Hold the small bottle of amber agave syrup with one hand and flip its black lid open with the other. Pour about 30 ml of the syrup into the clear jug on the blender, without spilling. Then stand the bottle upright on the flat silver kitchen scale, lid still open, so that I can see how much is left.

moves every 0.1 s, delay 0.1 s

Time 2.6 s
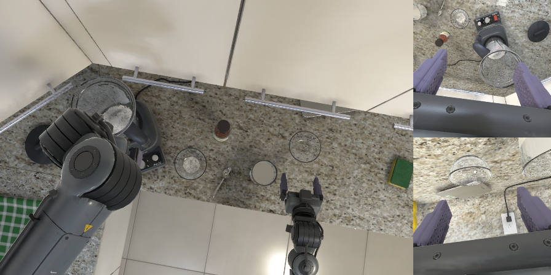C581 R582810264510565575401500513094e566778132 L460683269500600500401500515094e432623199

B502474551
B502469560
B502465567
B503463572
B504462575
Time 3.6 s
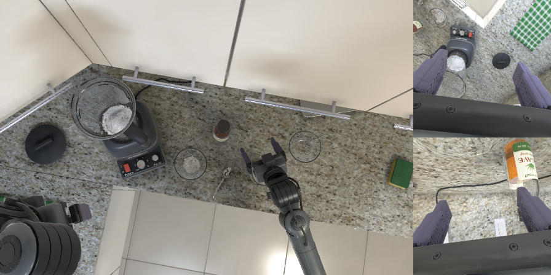C581 R545810291472565570407500463094e596778169 L436683235500600500407500464094e446623160

B502480540
B501486528
B500493515
hold
hold
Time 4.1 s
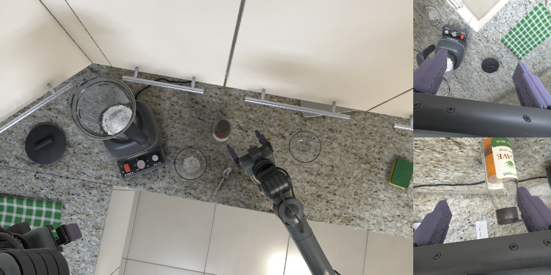C581 R537810294465565567411500454094e599778177 L434683228500600500410500456094e451623154

hold
hold
hold
R500500501502498501500 L499508506502503500500e495502498
R500499502504496502495 L498516514504507500500e489504497
R501499503505493503500 L497525520506510500500e481509498
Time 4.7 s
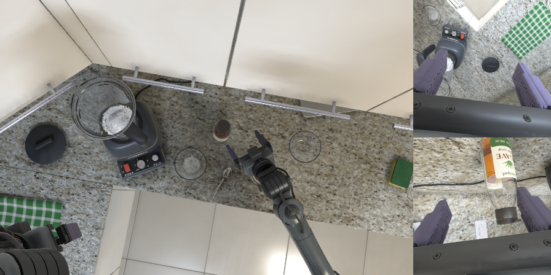C581 R537810294464564568412500453094e599778177 L433684229500600501410500457094e450623154

R500498505506491504492 L498531525508513500500
R502497506507489505500 L499536526509514500500e467523501
R503496506506487505494 L500536525510515500500e463528502
R504496506505486504500 L501536524511515499500e463532501
R504496507504486504497 L502534522511514500500e468531500
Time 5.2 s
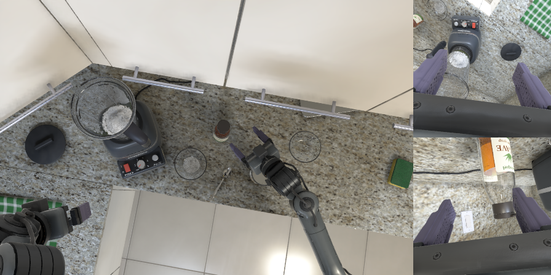C581 R537809297448553566421500438082e604778179 L433701242502599515402505481094e436633154

R504498506504486504500 L503535520511513500500e470532499
R504499506503486504496 L504535519512513500500e473530497
R503501504503486503500 L505536516512513500500
R502503504503486503500 L508535514513513501500
R500507502502485504500 L510536512513512501500
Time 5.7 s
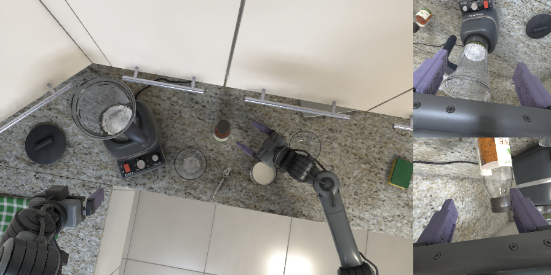C581 R539808300428545554440500420075e613775191 L435721252508594534400506507094e420649154

R498509501502485504500 L512536509513511500500
R496512499502487504500 L514537505514511499500e483526489
R494515497501488504500 L514536502514509499500
R494514496501490504500 L512529503511507499500
R496511497501493503500 L509519506508505499500
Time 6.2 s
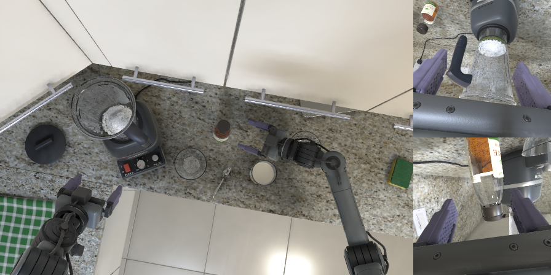C581 R537814300413536533465500406075e616770209 L442742257518581555404501530094e410665149

R497507498 L505510504505503499500
hold
L500500500
hold
R499501500
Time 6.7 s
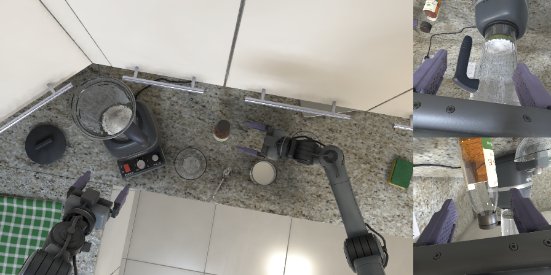C581 R536817299411534529469500405075e615769211 L444746258521578559406500533094e409668148

R492503502
R483506506
R474510509
R469512511
R467512511
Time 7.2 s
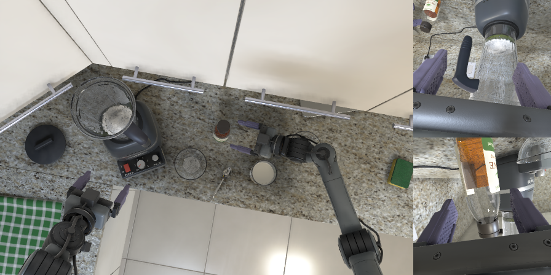C581 R530819301411534529469500405075e610768214 L444746258521578559406500533094e409668148

R470511511
R476510508
R482507506
R490504503
hold
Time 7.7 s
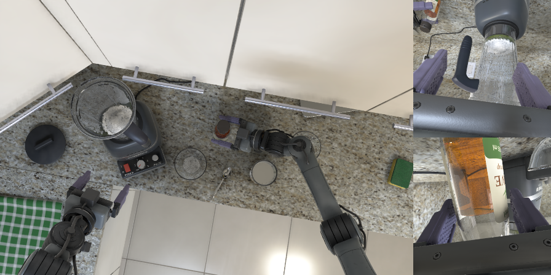C581 R515825306411534529469500405075e597764224 L444746258521578559406500533094e409668148

hold
R501500500500500500494
hold
hold
hold
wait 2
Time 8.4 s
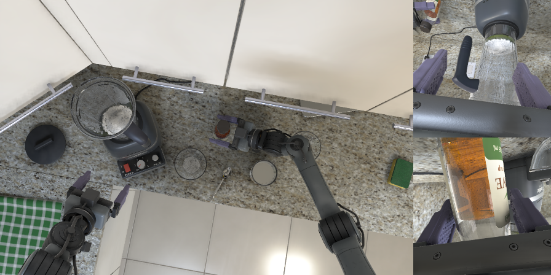C581 R514825307411534529469500405075e597763225 L444746258521578559406500533094e409668148

hold
R500500499500500500494
hold
R500501500500500500494
hold
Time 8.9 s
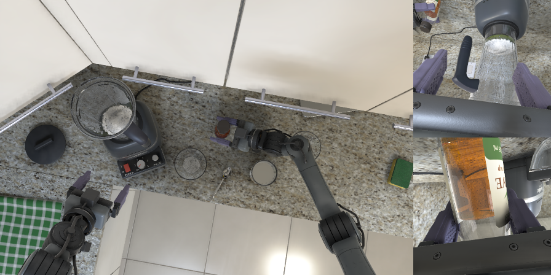C581 R514825307411534529469500405064e597764225 L444746258521578559406500533094e409668148

hold
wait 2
R499490500 L510499505503501499490
R497478500500501500500 L521498511507502497472
R495463501501503500500 L533498516511504495500e500509508
R492454501501504500500 L540497519515505494460e500513510
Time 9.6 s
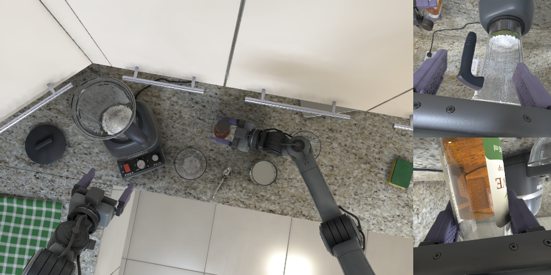C581 R514821306411535530468500405063e598765222 L448745261523574563406500535094e409670149

R488450500500505501500 L542496520516505494460e500518512
R485449500500507501500 L542496521517505493460e500523514
R484449500500508501500 L542495521517505492461e502524517
R484450500501508501500 L541496520516505492460e504525519
R484450499501508500500e484505488 L540496521516505492460e507527522
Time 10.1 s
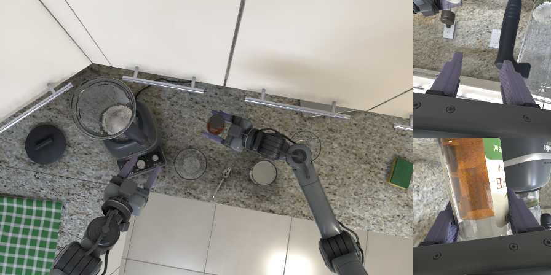C581 R507795306415535540458500409063e598771211 L471743272538550578410500543053e409679157

R484450497500508500500 L539496522517505492462e511529526
R487451497500508501500 L538496523516505492500
R490453496500508501500 L537497523513504492500
R494461496500506500500 L530499522510503494500
R497472496501503500500 L521500519506502496500e516514521
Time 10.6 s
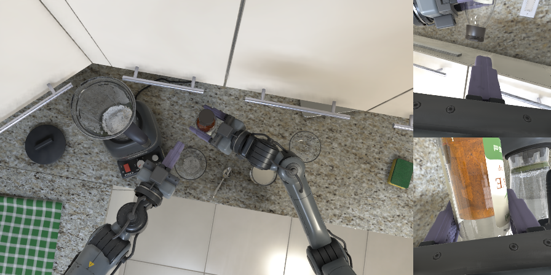C581 R500769305422535552444500417063e590773207 L492741284550521584414500551000e416695171

R499485499 L510501511e509505511
L503500503501500500500
R499499500
hold
B500501500
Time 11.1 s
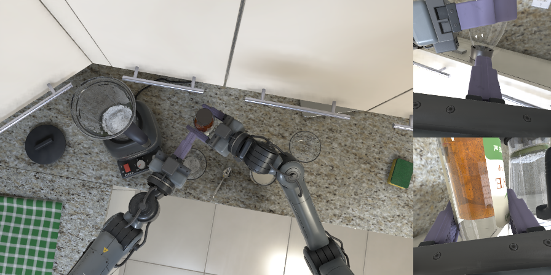C581 R499761304424534555442500419063e589772207 L498742289552514584415500553000e420699176

R500499500 B497507498
B493519495
B488533492
B484544490
B481551489
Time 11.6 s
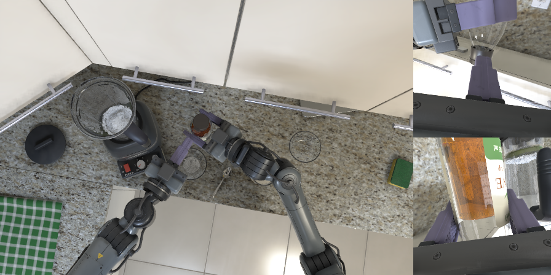C581 R496761299424534556441500419063e584772200 L495742284553514583416500554000e415699172

B480555488
B480555487
B481552488
B484544490
B488534492
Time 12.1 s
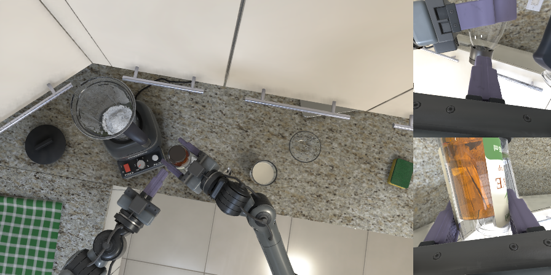C581 R481761278427534559437500422063e565772177 L479742263557514581418500558000e395699156

B492522494
hold
hold
R502498502500500500500
R500499500
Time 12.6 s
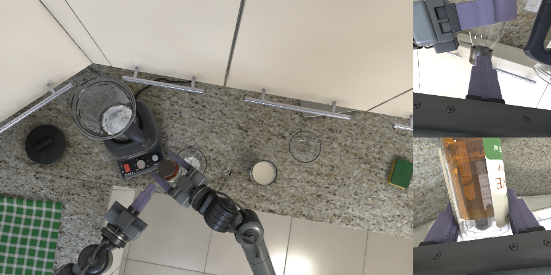C581 R476761272428534561436500423063e558772168 L474742257559514580419500559000e387699150

hold
hold
hold
L504501506
L508502512
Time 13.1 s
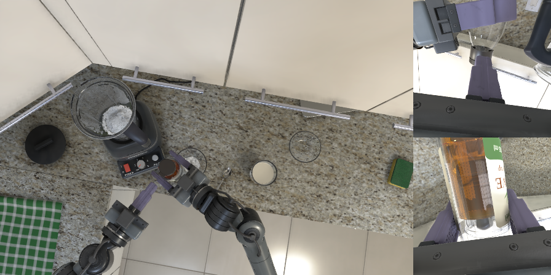C581 R477761272428534560436500423063e558772168 L474742257558514580419500559000e388699151

L511503513
L509502512
L506501509
L504499505
L501495502
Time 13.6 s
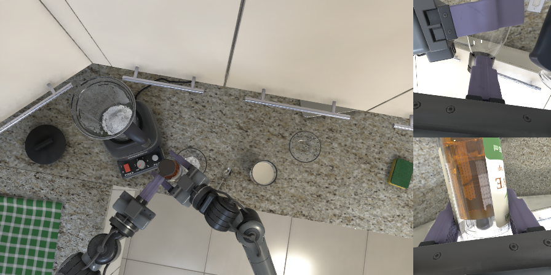C581 R477761272428534560436500423063e558772168 L479743263559514580419500559000e393701155

L500491501
L500488501
L501487501e500491501
L501486502
L500489501
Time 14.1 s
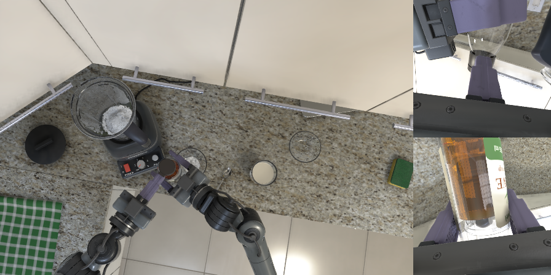C581 R476760272428534560436499423063e558772169 L479740263558515580419500559000e393698155

L500496500499500500500
L501494502498500501500
L503494504496500503500
L505494506494500505500
L508495510492500506500
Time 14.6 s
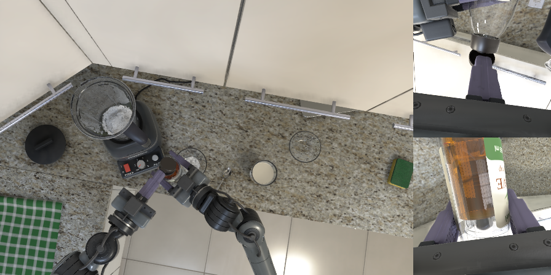C581 R477761272428534560436500423063e558772168 L480735264558518580419500559000e393694156

L510496514491500506500
L513497518493500505500e522484516
L514500520495500504500
L514502519
L512502517
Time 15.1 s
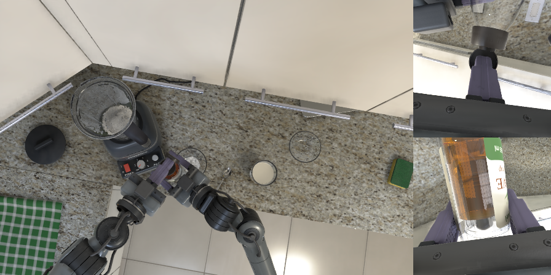C581 R477761272428534560436500423063e558772168 L486733272556533576419500559000e402686163

L508501511
L502498504
L494494493
L488490484
L484489479e478487484
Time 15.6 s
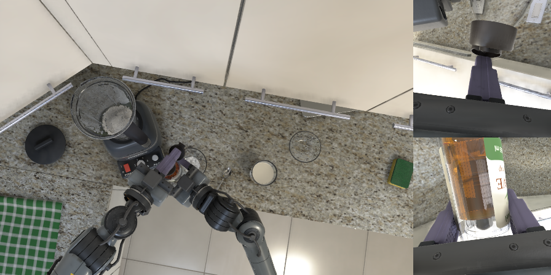C581 R477761272428534560436500423063e558772168 L488732276556534576419500559000e406687165

L484490479e479486483
L490494486e487492489
Le495499496
hold
hold
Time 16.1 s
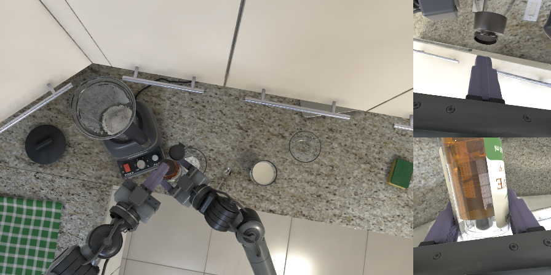C581 R477761272428534560436500423063e558772168 L482729267555534576419500559000e397682159

hold
hold
R503496504501501496500 L499500499500501500510
R506491509501503492500 L498501497499501500514
R509485515501505489500 L496502495499502501500
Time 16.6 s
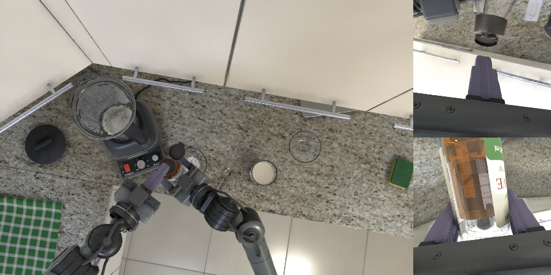C581 R477760273430537562435503424063e558772169 L482729267556534575420500560000e397682159

R511482518501506487500 L495502493499502501525
R512480520501507485500 L494503492499503501500
R511479521501508484500 L494504491499504501516
R509478521502509485500 L492505490499503501500
R508478520503508485500 L493505490499503500512
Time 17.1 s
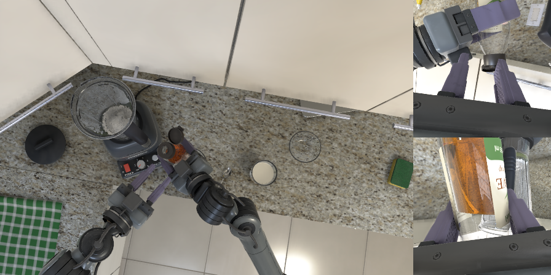C581 R483750283451551570429523433063e558765182 L479731263559537572423500564038e394682156

R506479519503508485500 L493506490499503501500
R504478519504508485500 L492507490499504501512
R502478518504508485500 L492507490499504501500
R500479518505509486500 L492508490499503501512e494497493
R498479517506509486500 L492508490499503501500
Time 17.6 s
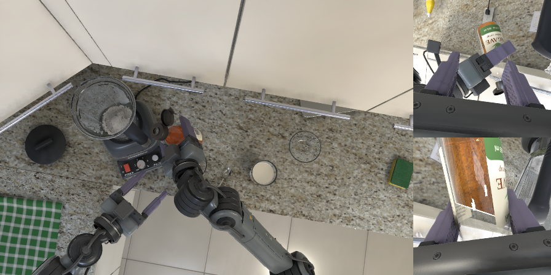C581 R485739294478557579430547447063e561751200 L475734257563539567427500568069e389683152

R497479516506508485500 L491508490499503501512
R494479514506507486500 L491509490499503501500
R491480513507507486500 L491509490499503501508
R490481512508507486500 L490511489499503501500
R487480511508507486500 L489513488499504501500
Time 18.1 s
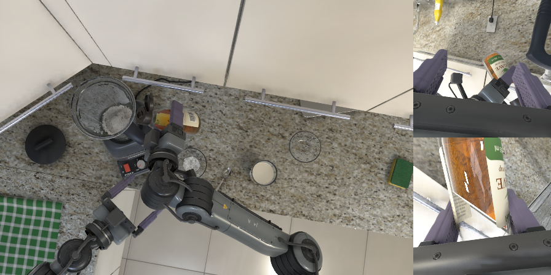C581 R482728302505548588439571465063e559729215 L470739251566541563431500572094e386683148

R484482509508507486500 L487514487498504502500
R482482508509506486500 L488513487498503502500
R480483506509505487500 L490511490499502501500
R480484505509504486500 L493509493500502500500
R486490503505503484500 L496505497
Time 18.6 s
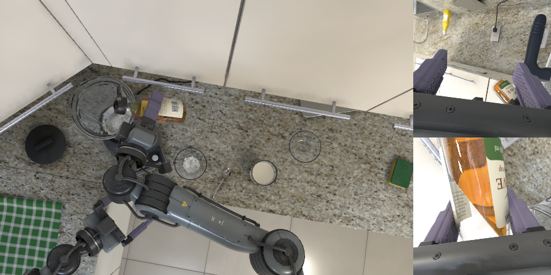C581 R473719307526529592457589485063e543710219 L464746245568544558435500576094e382685143

R493495501501501483500 L499502499
R496497499500500482500 Le502495502
R497496499500500482500
R498493500499500483500
R501491501499500484500
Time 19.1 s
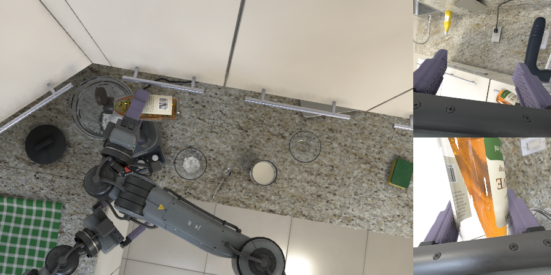C581 R470716307535515592488599488063e532703216 L463747244569544558436500577094e382684143

R501492500500500486500
R500493500500500489500
R500496500
hold
hold
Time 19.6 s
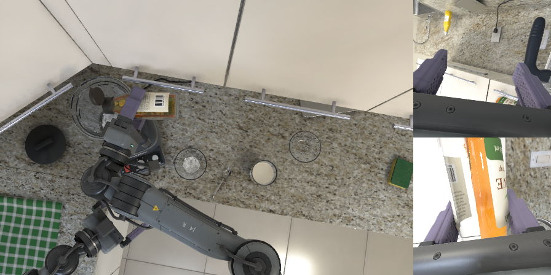C581 R470713307537509592507599487063e530700216 L463747244569544558436500577094e382684143

hold
hold
hold
hold
hold
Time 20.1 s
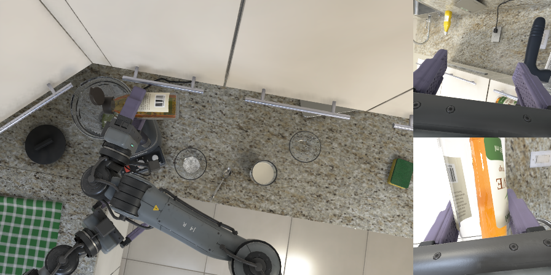C581 R470713307537509592506599487063e530700216 L463747244569544558436500577094e382684143

hold
R500500500
R500503500500500505500
R499506500500500511500
R499508500500500514500
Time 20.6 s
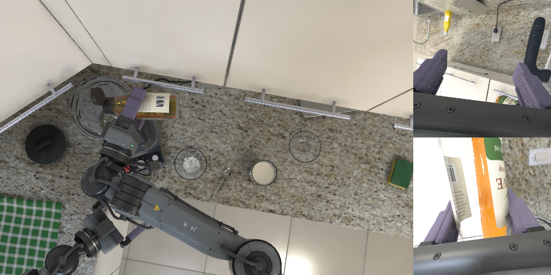C581 R470714307537512592501599487063e530700216 L463747244569544558436500577094e382684143

R499507500500500514500
R501505500501500513500
R502503500501500513500
R502501500500499514500
R503499501500499513500
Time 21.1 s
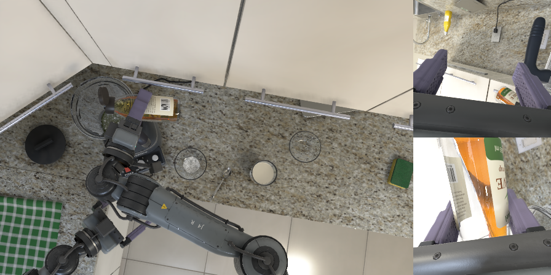C581 R470717307531521593472595488063e535705217 L463747244569544558436500577094e382684143

R502500501501500510500
R501500500500500507500
R500499500500500504500
hold
hold
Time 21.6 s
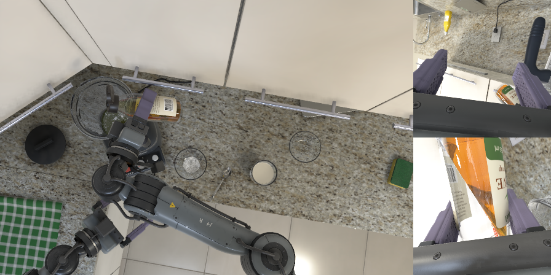C581 R471717307529524593460591488063e538706218 L463747244569544558436500577094e382684143

hold
hold
hold
hold
L500500501
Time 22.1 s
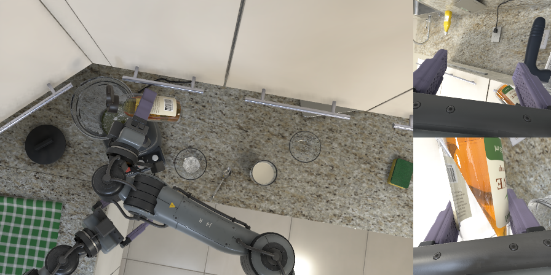C581 R471717307529524593461591488063e538706218 L463747244569544558436500577094e382684143

hold
hold
hold
hold
hold
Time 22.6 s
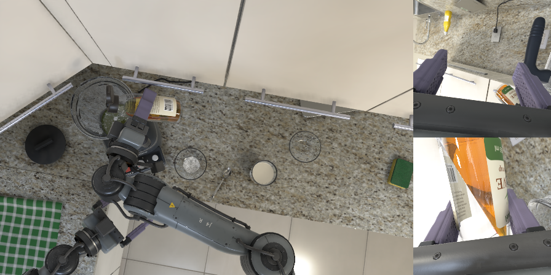C581 R471717307529524593461591488063e538706218 L463747245569544558436500577094e382684143

hold
hold
hold
hold
hold
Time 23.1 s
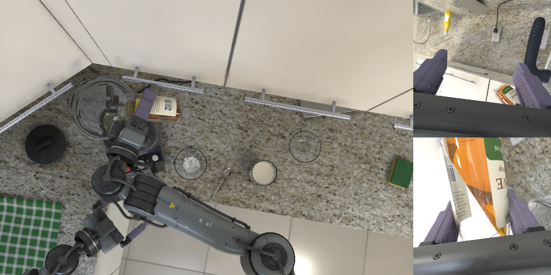C581 R471717307529524593461591488063e538706218 L463747245569544558436500577094e382684143

hold
hold
hold
hold
hold
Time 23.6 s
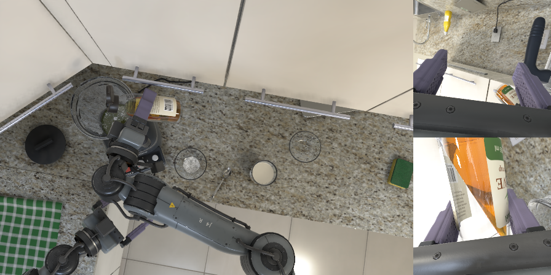C581 R471717307529524593461591488063e538706218 L463747245569544558436500577094e382684143

hold
hold
hold
hold
R509505499501500504500
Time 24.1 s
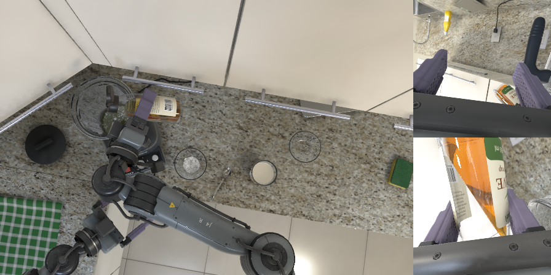C581 R471717307529524593461591488063e538706218 L463747245569544558436500577094e382684143

R518511498501500508500
R526519498501500512500
R528522497501501516500
R528524497501501517500
R524523498501501517500
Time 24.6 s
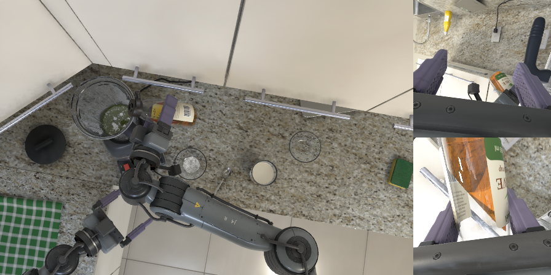C581 R483726306523528593441580490063e551713220 L463747245569544558436500577094e382684143

R521523498501501518500
R520522498502501518500
R519522499502501518500
R517522500501501518500
R517523499501501518500
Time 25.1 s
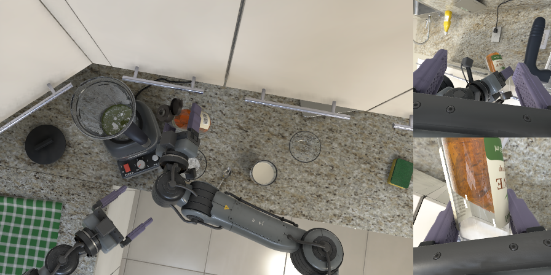C581 R494739305514533593417556493063e568721218 L463747245569544558436500577094e382684143

R517523499501501517500
R518524500501502517500
R518525501501502518500
R521528501501502518500e522513488
R525530502501502517500e523513487
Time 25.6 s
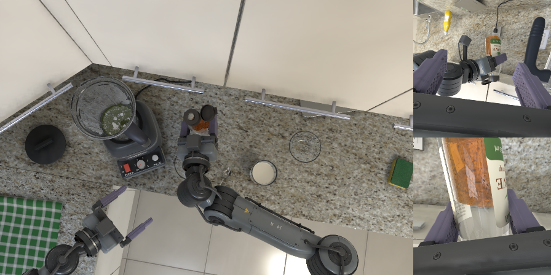C581 R504753305505534594403524497063e579730213 L463747245569544558436500577094e382684143

R529532503501502515500e524514485
R531534504501502513500e522513485
R528527504500501508500
R521519504500500503500
R511510502500500501500
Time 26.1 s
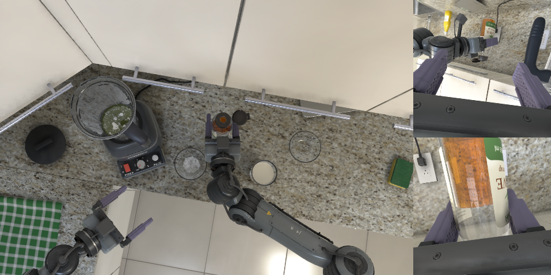C581 R519769306500534594400502499063e591737205 L463747245569544558436500577094e382684143

hold
hold
hold
hold
hold
